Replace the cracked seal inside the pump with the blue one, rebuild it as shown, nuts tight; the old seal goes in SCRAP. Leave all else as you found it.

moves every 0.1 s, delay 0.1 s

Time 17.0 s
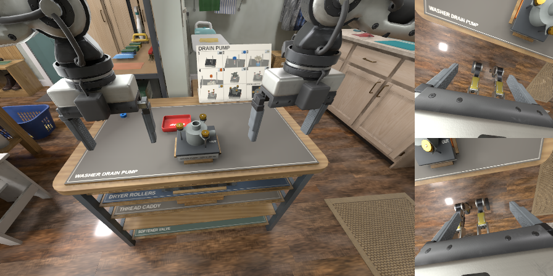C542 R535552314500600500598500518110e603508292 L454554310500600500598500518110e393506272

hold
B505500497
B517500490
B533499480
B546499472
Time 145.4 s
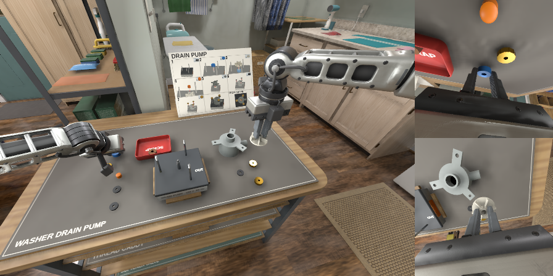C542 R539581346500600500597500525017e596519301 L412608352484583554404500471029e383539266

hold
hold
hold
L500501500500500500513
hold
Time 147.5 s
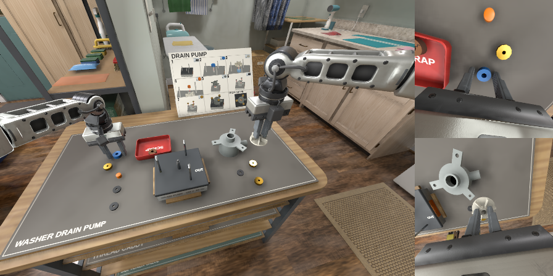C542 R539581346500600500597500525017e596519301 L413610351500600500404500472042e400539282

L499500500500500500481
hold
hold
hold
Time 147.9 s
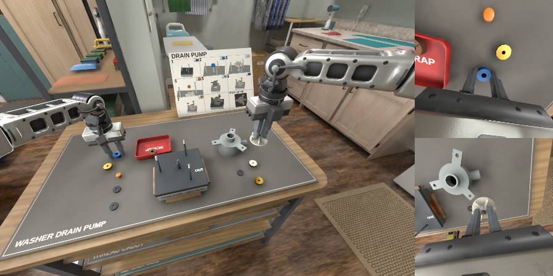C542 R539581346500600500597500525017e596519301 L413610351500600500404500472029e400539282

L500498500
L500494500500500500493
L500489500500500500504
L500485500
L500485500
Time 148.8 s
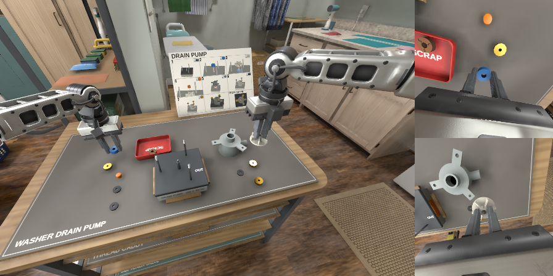C542 R539581346500600500597500525017e596519301 L413603351500600499404500472029e399536282

hold
L500495500
L501488500500502500500
L505477498500507500500
L510468496500515500500
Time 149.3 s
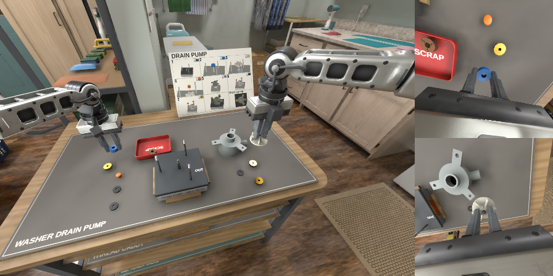C542 R539581346500600500597500525017e596519301 L413600351500600500403500474029e398533281

L520463493500530500500
L530464489500544500500
L536471487500551500500
L537479486499554500500e503486501
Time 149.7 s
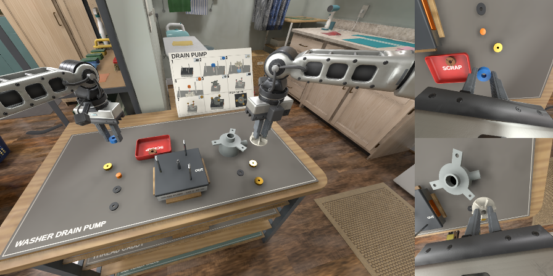C542 R539581346500600500597500525017e596519301 L423585347500600500403500525029e397526280

L538485486499555500500
L538488487500556500500
L538491487500556499500
L538493487499556499500
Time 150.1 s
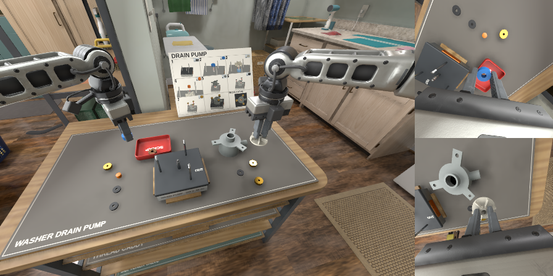C542 R539581346500600500597500525017e596519301 L440578342499600500454499589029e399523282

L538496486499556500500
L538497486500555500500
L538498487500555500500
L538499487500555500500
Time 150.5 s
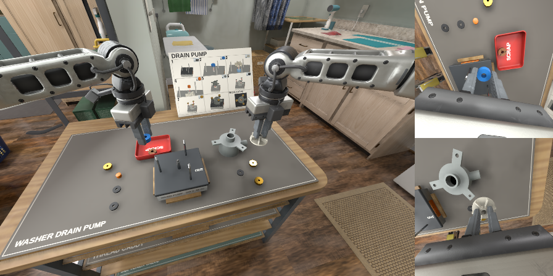C542 R539581346500600500597500525017e596519301 L456576336500600500535500594029e405523286

L536500487500554500500
L533502488500550499500
L527505490499539499500
L519510493499527500500
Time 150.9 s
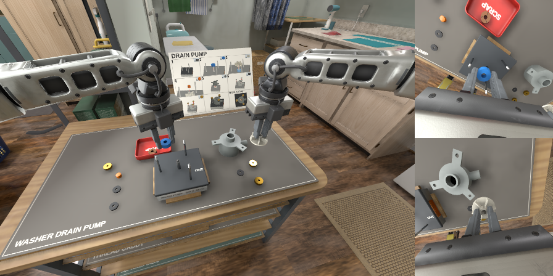C542 R539581346500600500597500525017e596519301 L471577330500600500590500543029e412524290

L510517496500515500500
L503523499
L500524500
L500521500500500500500
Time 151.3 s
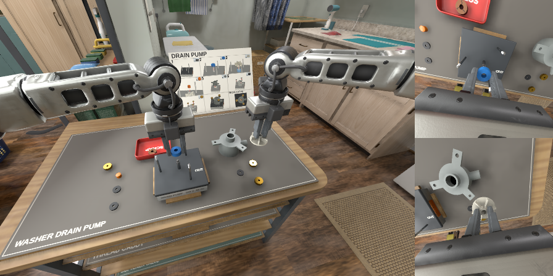C542 R539581346500600500597500525017e596519301 L475584329500600500597500525029e414528291

L500516500e502504501
L500512500
L499509500
L499507500
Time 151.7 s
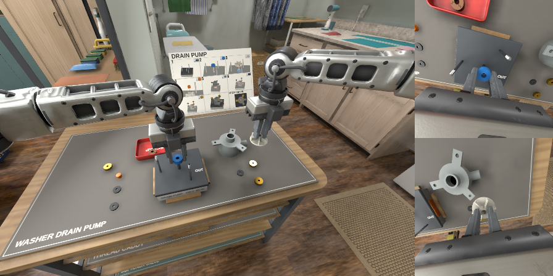C542 R539581346500600500597500525017e596519301 L475592329500600500597500525029e414531291

L500504501
hold
hold
hold
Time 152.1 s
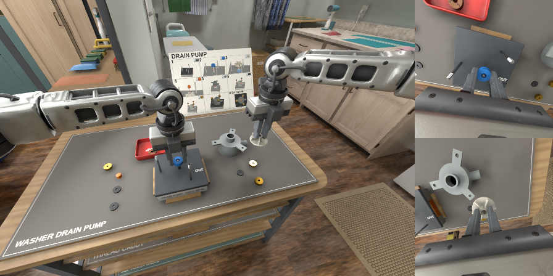C542 R539581346500600500597500525017e596519301 L475593329500600500597500525029e414531291

L500504499
L500509499
L500514500
L500515501
L500512500
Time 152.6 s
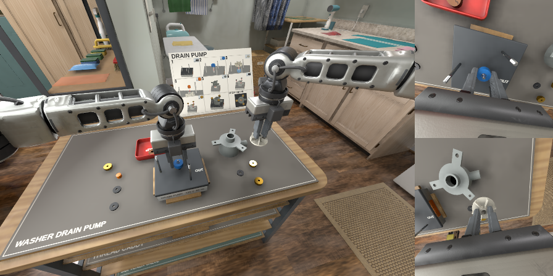C542 R539581346500600500597500525017e596519301 L475597329500600500597500525029e415534291

L500507500
L500503500
hold
hold
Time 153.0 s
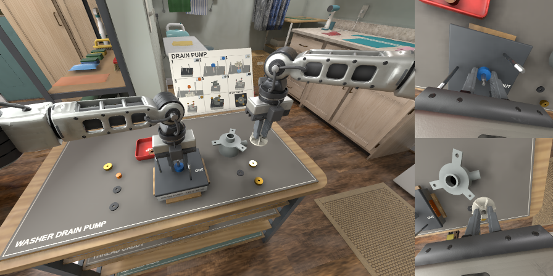C542 R539581346500600500597500525017e596519301 L475600329500600500597500525029e415535291

L500500500500500500513
hold
hold
hold
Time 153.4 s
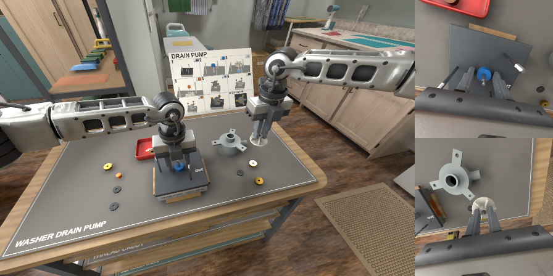C542 R539581346500600500597500525017e596519301 L475600329500600500597500525042e415535291

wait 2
L500497500
L500492500
L500482500
L500470500
R497500499 L500464500
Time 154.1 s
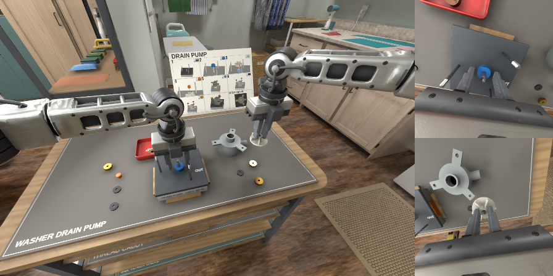C542 R539581346500600500597500525017e596519301 L475594329500600500597500525042e414531291

R492499498 L500462500
R482497495 L497468500
R470496492 L492477500
R459495489 L482486499
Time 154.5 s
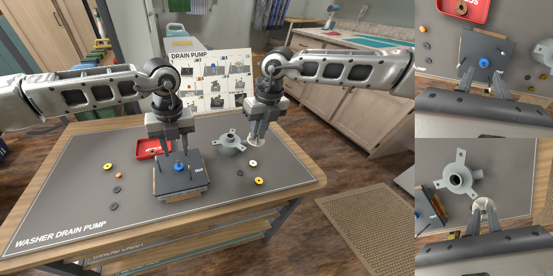C542 R534580344500600500597500525017e591518304 L474580329500600500597500525042e413524290

R451494487 L468492500
R447493486 L456498500
R446493487 L449502499
R446493486 L446506499500500500486
